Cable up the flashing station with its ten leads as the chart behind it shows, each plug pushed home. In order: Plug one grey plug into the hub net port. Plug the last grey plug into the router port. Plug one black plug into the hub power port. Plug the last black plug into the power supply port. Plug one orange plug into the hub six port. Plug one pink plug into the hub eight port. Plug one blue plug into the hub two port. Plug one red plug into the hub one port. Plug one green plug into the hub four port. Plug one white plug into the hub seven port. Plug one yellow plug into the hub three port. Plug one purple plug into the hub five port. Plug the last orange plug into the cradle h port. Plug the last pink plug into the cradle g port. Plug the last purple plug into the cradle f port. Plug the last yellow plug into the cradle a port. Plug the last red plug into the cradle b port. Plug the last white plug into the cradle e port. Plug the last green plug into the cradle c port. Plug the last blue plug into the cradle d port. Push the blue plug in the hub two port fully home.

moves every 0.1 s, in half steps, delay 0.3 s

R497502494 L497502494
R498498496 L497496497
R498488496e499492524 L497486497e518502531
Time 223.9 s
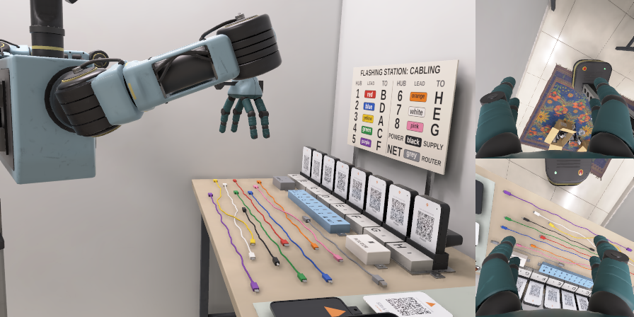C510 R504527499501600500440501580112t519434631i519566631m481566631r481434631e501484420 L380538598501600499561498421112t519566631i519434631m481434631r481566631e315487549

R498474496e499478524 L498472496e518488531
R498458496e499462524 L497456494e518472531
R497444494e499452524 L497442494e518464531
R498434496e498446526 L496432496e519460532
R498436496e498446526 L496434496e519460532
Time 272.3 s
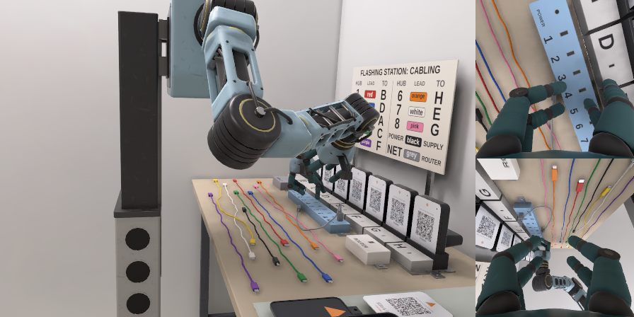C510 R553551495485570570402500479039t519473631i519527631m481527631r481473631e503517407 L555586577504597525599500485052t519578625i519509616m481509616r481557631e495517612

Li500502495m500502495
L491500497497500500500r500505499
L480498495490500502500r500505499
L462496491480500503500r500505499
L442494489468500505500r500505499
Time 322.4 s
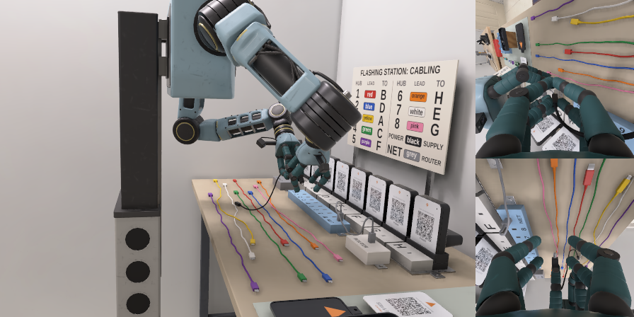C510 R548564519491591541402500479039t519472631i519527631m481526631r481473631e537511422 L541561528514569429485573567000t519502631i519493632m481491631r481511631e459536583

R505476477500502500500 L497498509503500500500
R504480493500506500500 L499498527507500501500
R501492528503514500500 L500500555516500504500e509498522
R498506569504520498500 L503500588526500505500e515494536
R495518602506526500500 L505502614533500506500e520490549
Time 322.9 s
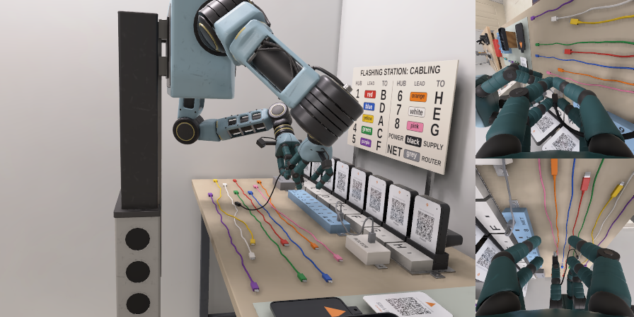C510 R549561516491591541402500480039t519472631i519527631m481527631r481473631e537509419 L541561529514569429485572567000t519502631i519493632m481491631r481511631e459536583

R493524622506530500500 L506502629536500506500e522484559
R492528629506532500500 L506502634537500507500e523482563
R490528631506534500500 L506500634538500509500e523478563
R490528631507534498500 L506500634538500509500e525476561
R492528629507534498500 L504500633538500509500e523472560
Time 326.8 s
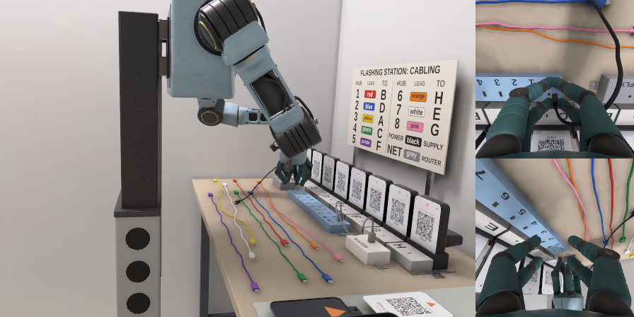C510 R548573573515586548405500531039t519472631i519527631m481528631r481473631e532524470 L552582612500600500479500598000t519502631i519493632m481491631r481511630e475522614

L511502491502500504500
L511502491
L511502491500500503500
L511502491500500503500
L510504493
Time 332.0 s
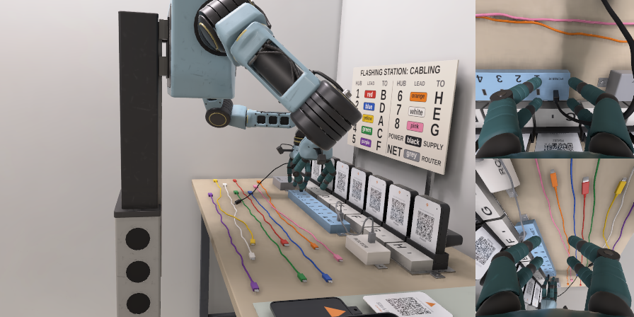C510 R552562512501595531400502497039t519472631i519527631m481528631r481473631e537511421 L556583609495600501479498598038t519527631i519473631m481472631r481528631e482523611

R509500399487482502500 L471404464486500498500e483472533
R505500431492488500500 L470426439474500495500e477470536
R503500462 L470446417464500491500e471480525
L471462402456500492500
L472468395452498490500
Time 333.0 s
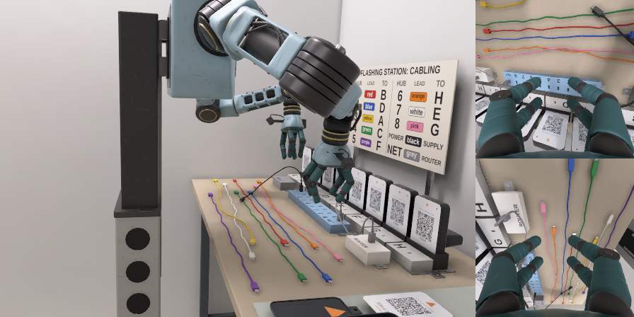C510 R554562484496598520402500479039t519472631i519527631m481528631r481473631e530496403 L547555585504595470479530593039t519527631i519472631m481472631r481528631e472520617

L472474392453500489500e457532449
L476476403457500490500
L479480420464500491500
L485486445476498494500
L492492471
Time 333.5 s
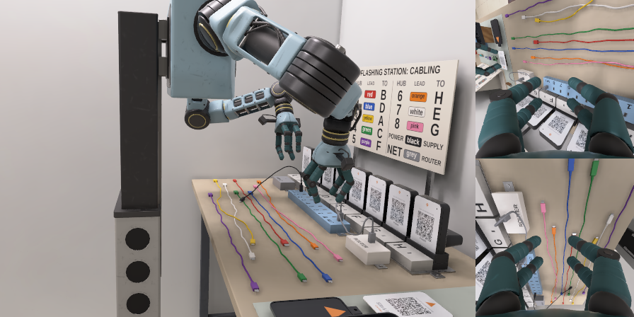C510 R554562484496598520402500479039t519472631i519527631m481528631r481473631e530496403 L542550563511580441482560578039t519527631i519472631m481472631r481528631e464525610

R497500500 L495496487493500499500
hold
hold
hold
hold
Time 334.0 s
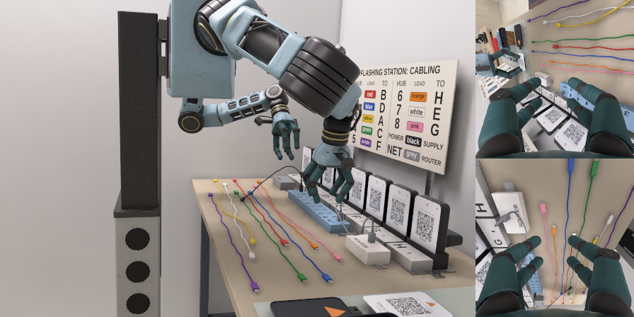C510 R554562484496598520402500479039t519472631i519527631m481528631r481473631e530496403 L540548554514571431484570569039t519527631i519472631m481472631r481528631e459528604

hold
L499500501
R499500501 L499502501
hold
hold
R497498500
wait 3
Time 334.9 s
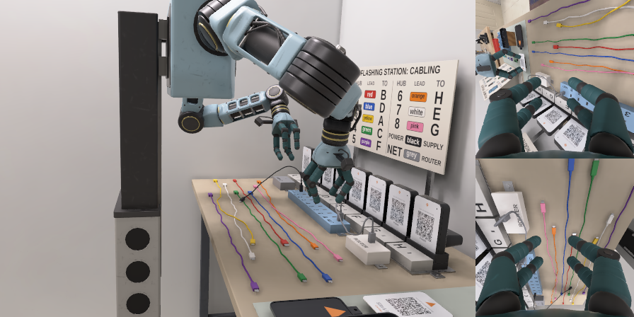C510 R554562484496598520402500479039t519472631i519527631m481528631r481473631e530496403 L540548554513571430484571569039t519527631i519472631m481472631r481528631e459528604

B501501506
B503504515
B505508527
R499500504 B507511538
L497500506 B508513549
B510516558
B511518566
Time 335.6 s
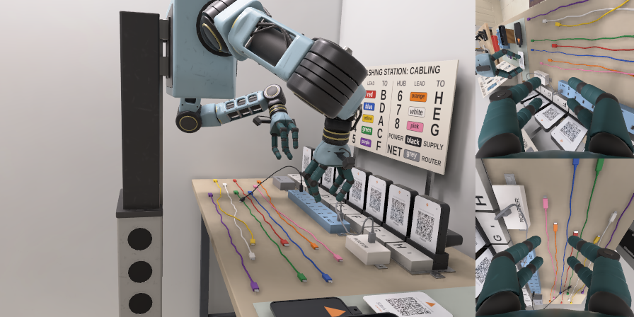C510 R556562489495598520403500475039t519472631i519527631m481528631r481473631e535496407 L538548558516571431481571568039t519527631i519472631m481472631r481528631e456528606

B512520572
B513521577
B513522580
B513523583
B513523583
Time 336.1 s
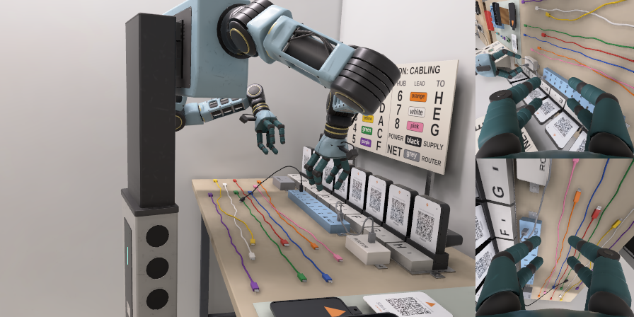C510 R561562519491598519411500455039t519472631i519527631m481528631r481473631e558496434 L529548582530571436467571563039t519527631i519472631m481472631r481528631e438528611

B514522581
B513521577
B512520572
B511518566
R497498497500500500500 B510516558
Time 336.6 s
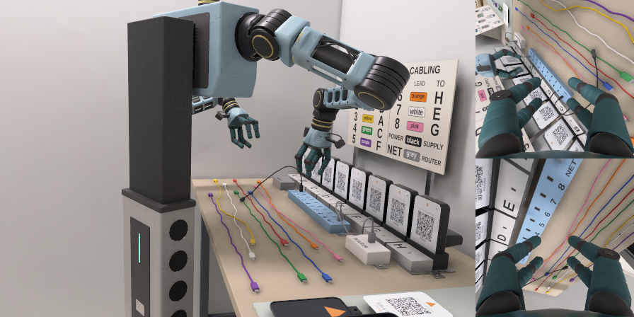C510 R557562560486598515428500431039t519472631i519527631m481528631r481473631e579496477 L508548611548571448451571550039t519527631i519472631m481472631r481528631e413528612

B508514549
B507511539
B505507528
B503504516
hold
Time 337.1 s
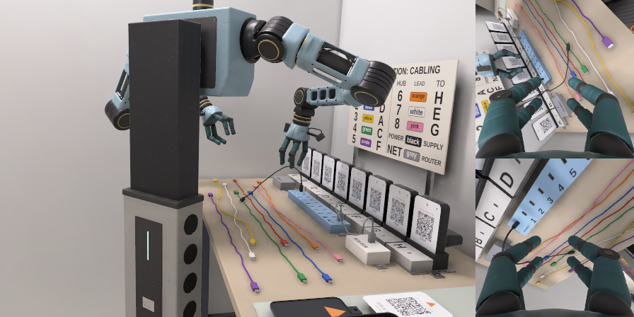C510 R545562590483598511445500416039t519472631i519527631m481528631r481473631e586496514 L486548629558571460440571538039t519527631i519472631m481472631r481528631e394528608

L501498496
hold
hold
hold
R494500500500494497500 L496500502
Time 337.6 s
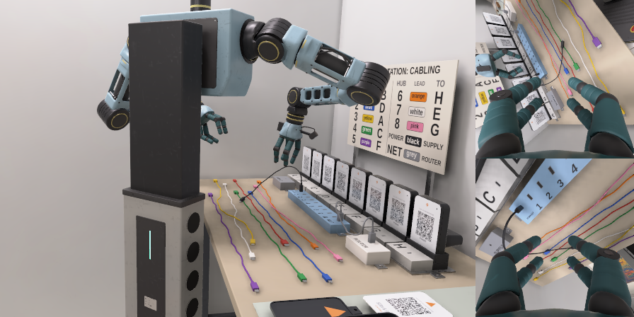C510 R542562596482598510450500414039t519472631i519527631m481528631r481473631e586496523 L481548632560571463438571535039t519527631i519472631m481472631r481528631e389528606

R489502500503486494500 L496500502501500499500
R479504499504474490500 L494500503
R472506501504466487500 L494500503504498498500
R466508501505458486500
R465508503505456483500
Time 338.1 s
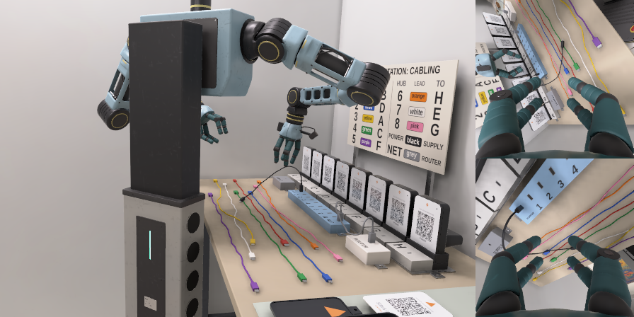C510 R542562596483598510452501412039t519472631i519527631m481528631r481473631e586497524 L481548632560571463439571535039t519527631i519472631m481472631r481528631e389528606

R465508503505454483500
R465508503505454483500
R463510501505454483500
R463510501507454484500
R465508503507454484500
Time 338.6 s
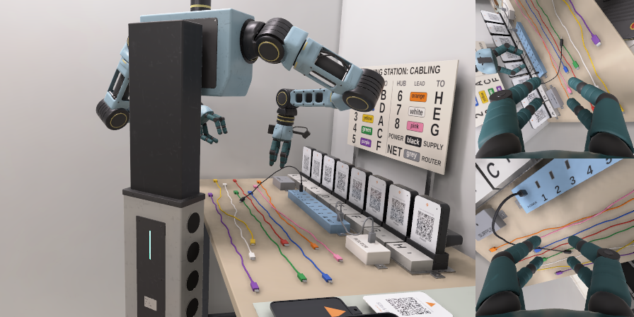C510 R536564597490599509478507403039t519472631i519527631m481528631r481473631e585501529 L480548633561571465439571535039t519527631i519472631m481472631r481528631e389528606

R465508503507454484500
R463508501505454483500
R463510501505454483500
R463510501505454483500
R466510501507454484500
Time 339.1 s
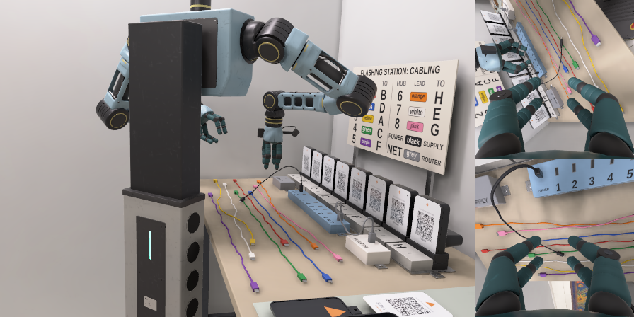C510 R529566598498599511511512401039t519472631i519527631m481528631r481473631e582505536 L480548633561571465439571535039t519527631i519472631m481472631r481528631e389528606

R466508501507454484500
R466508501507454484500
R465510500505454483500
R465512500505454483500
R465516500505454483500
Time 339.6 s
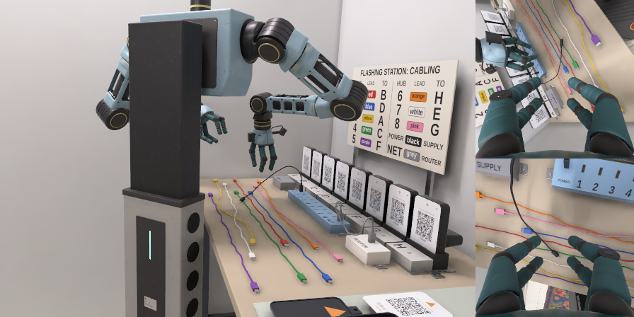C510 R522568598506599516543512410039t519472631i519527631m481528631r481473631e579508543 L480548633561571465439571535039t519527631i519472631m481472631r481528631e389528606

R466522501505454483500
R466530501507454484500e480504539
R465538500507454484500e482496549
R465542500507456484500e482490554
R467544500505458486500e479488557
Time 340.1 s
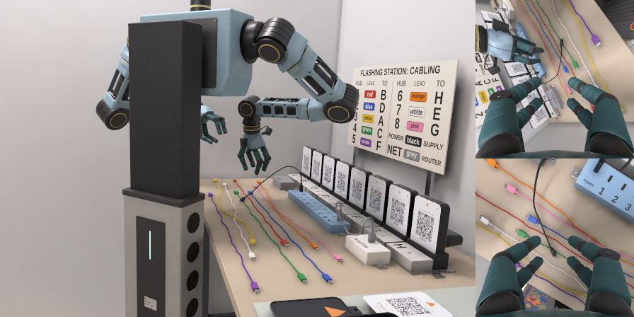C510 R515571599512597522570508429039t519472631i519527631m481528631r481473631e575510550 L480548633561571465439571535039t519527631i519472631m481472631r481528631e389528606

R476544497502468489500e482486552
R481544494503476491500e483488544
R490538490e487494529 L500498497
R493532490
R498520493
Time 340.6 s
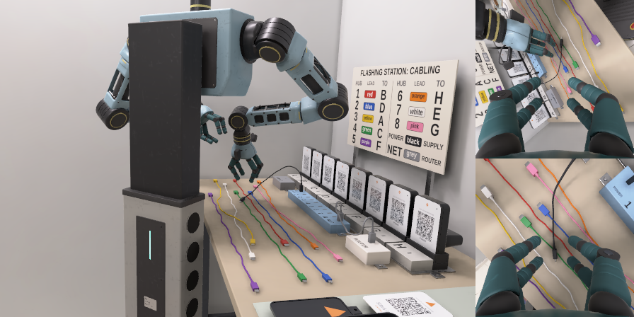C510 R509579600514594530588501453039t519472631i519527631m481528631r481473631e571509560 L480548633561571465439571535039t519527631i519472631m481472631r481528631e389528606

R497512494
hold
hold
hold
hold
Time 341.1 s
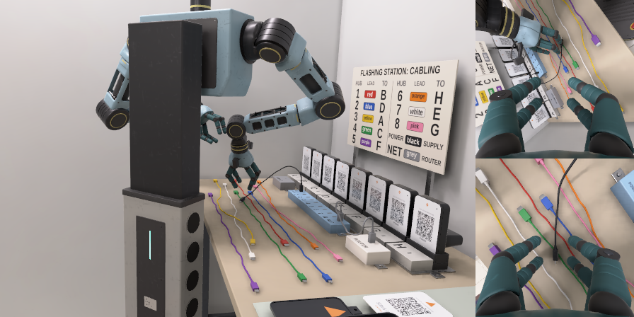C510 R507585599515594531591500458039t519472631i519527631m481528631r481473631e569509564 L480548633561571465439571535039t519527631i519472631m481472631r481528631e389528606

R500498497500506500500
R500498497500516500500 L501498496
R498498496500528500500
R497498494500540500500
R496496493500546500500
R496496493500550500500 L500500497499500499500
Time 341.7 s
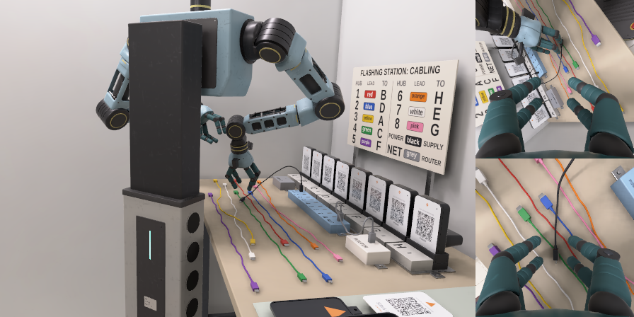C510 R507586598515594531590500456039t519472631i519527631m481528631r481473631e569510564 L480548633561571465439571535039t519527631i519472631m481472631r481528631e389528606

R497496494500552500500
R497496494500552500500
R497496494501552499500
R497496494501550499500
R497496494501550499500
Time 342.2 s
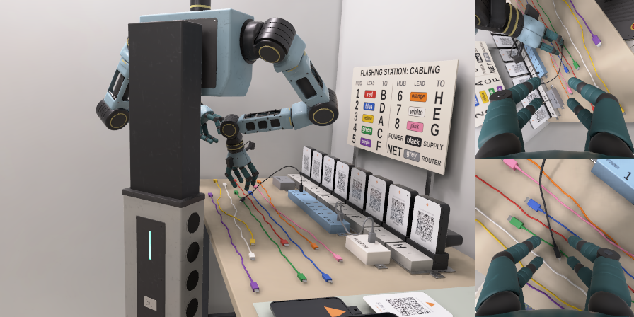C510 R507585598524594524572500431039t519472631i519527631m481528631r481473631e565514563 L480548633562570464439571535039t519527631i519472631m481472631r481528631e389528606

R497496494500552500500
R496496493500552500500
R498496493500552500500
R498496493500552500500
R498496493500550500500
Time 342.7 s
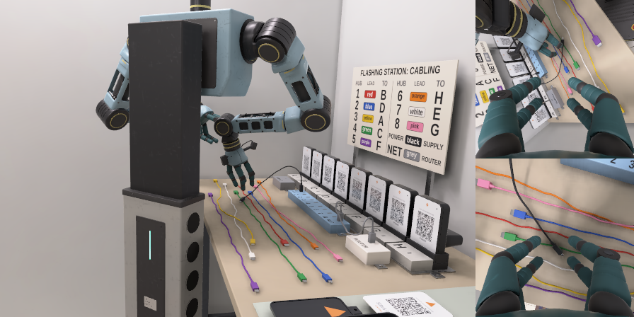C510 R506584597531594514543500410039t519472631i519527631m481528631r481473631e560519562 L480548633562570464439571535039t519527631i519472631m481472631r481528631e389528605

R497496494501550499500
R497496494501550499500
R497496494501552499500
R498496493500552500500
R500496494500552500500
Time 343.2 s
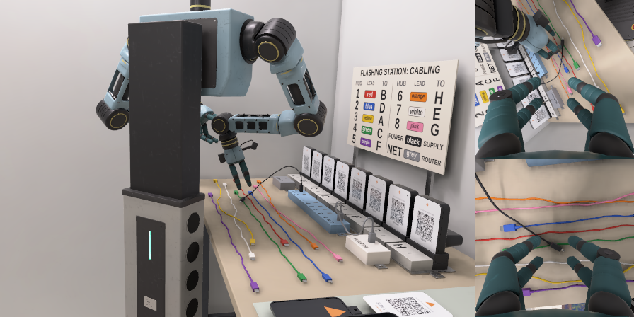C510 R506584595534594502508499400039t519472631i519527631m481528631r481473631e555523561 L480548633562570464439571535039t519527631i519472631m481472631r481528631e389528606

R500498494500552500500
R500496494500550500500e481516482
R498498493500550500500
R498496493500550500500
R498496493501552499500e497502500
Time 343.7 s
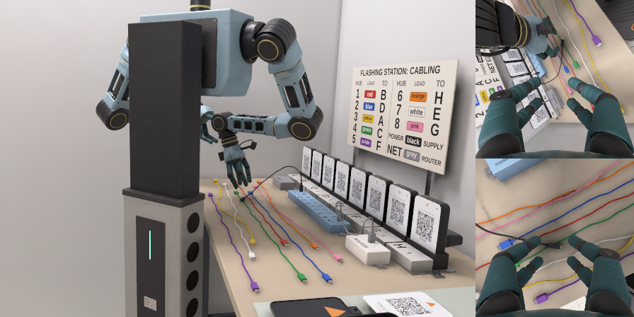C510 R506583595533594490472499404039t519472631i519527631m481528631r481473631e552526559 L480548633562570464439571535039t519527631i519472631m481472631r481528631e389528606

R500496494501552499500e509490514
R501496496501552499500e518482522
R500496494500552500500e522478523
R500496494500552500500e523478522
R498496493499552501500e525476520
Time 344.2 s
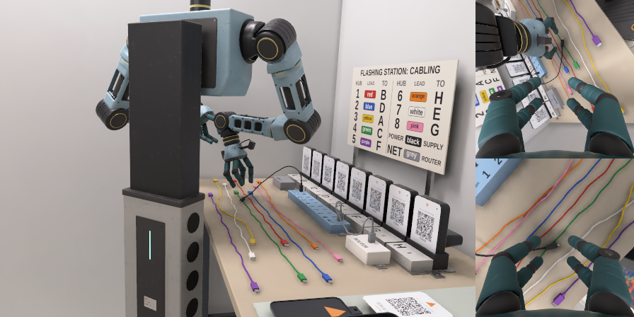C510 R505582593527594479440500420039t519472631i519527631m481528631r481473631e550527557 L480548633562570464439571535039t519527631i519472631m481472631r481528631e389528605

R500496494499552501500e527476517
R500496494500552500500e524478512
R501496493500550500500
R500496494500550500500
R501496493500552500500
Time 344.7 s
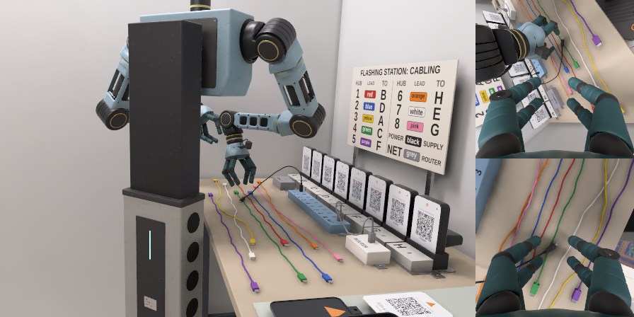C510 R505582592518594471416500446039t519472631i519527631m481528631r481473631e554523561 L480548633562570464439571535039t519527631i519472631m481472631r481528631e389528605

R500496492500552500500
R500496492501552501500
R498496493501552501500
R500496492500552500500
R500496492500550500500
